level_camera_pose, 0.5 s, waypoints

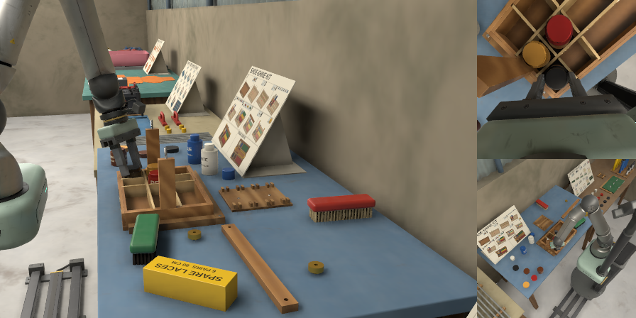R -279 384 1225, 27 96 -11, -38 0 -92, 48. Base. Camera 441, 0 28 96, 100 0 0
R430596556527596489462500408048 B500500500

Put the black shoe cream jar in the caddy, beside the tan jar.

R430596556527596489462500408063
